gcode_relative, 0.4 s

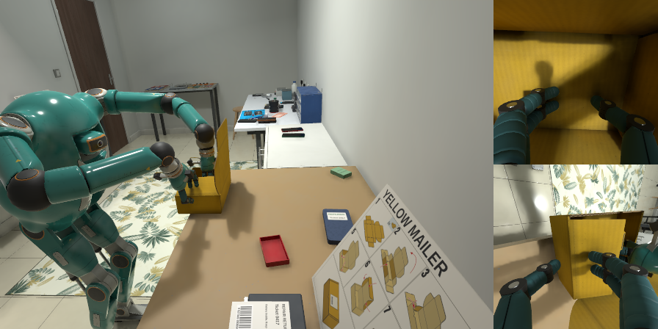R 537 -121 893, 10 56 -82, -1 83 56, 42, tips 0 -31 146, 12 26 145, -12 30 147. L 565 43 818, 0 -1 -100, 2 100 -1, 46, tips 0 31 144, 12 -32 146, -12 -33 145. Base. Camera 834 -971 1357, -10 91 -39, 99 8 -7

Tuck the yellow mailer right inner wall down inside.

T1 G91 G1 X0.4 Y10.5 Z-22.2 A-7.9 B-0.1 C-0.5 S11.7
T1 M100 (thumb) 0.0 22.2 -7.0
T1 M100 (index) 0.0 -20.2 -4.2
T1 M100 (middle) 0.0 -17.7 -4.5
T2 G91 G1 X0.0 Y0.0 Z0.0 A0.0 B0.0 C0.0 S58.9
T2 M100 (thumb) 0.0 1.0 -0.2
